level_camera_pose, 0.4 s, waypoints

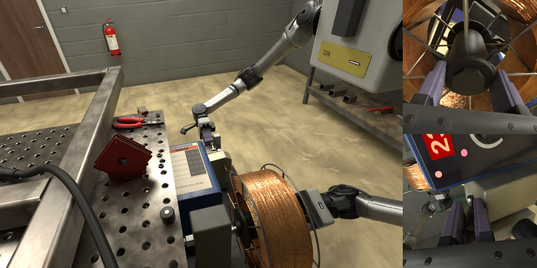R -8 577 780, 21 33 -92, -7 94 32, 15. L 190 519 352, -98 0 -21, -20 -36 91, 63. Base. Camera 1343, -4 57 82, 100 7 0
R498644445521533408493594532015 L548630338402500479480464591063 B500500500

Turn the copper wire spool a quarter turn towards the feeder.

R498644445521532408493595532007 L548630338402500479479488597045
